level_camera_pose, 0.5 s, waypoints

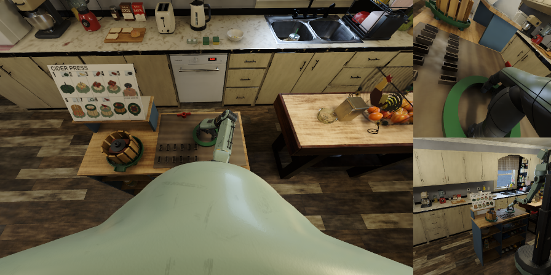R -2 896 530, -2 100 -8, -88 2 48, 44, tips 19 12 149, 28 110 150, 7 40 99, -16 114 145. Base. Camera 1743, 0 87 50, 100 0 0
R499724383498600492412502548044t500500500i500500500m500500500r500500500 B500500500

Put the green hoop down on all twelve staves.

R499724383499600492412503548058t497488501i500512497m500500499r499517497
